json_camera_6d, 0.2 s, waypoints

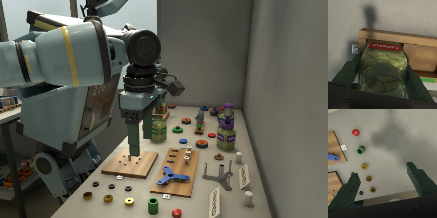R -51 74 551, 0 96 29, -24 28 -93, 80. L -18 -15 1528, 1 96 28, -33 27 -91, 68. Base. Camera 494, 0 -96 -28
{"right": {"position": [-0.051, 0.074, 0.551], "rotation": [0.971, 0.073, -0.228, -0.240, 0.285, -0.928], "gripper": 0.080}, "left": {"position": [-0.018, -0.015, 1.528], "rotation": [0.945, 0.086, -0.316, -0.327, 0.268, -0.906], "gripper": 0.068}, "base": [0.000, 0.000, 0.000]}

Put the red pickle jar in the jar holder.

{"right": {"position": [-0.050, 0.074, 0.551], "rotation": [0.971, 0.073, -0.228, -0.240, 0.285, -0.928], "gripper": 0.080}, "left": {"position": [-0.019, -0.015, 1.528], "rotation": [0.945, 0.086, -0.316, -0.327, 0.267, -0.906], "gripper": 0.083}, "base": [0.000, 0.000, 0.000]}
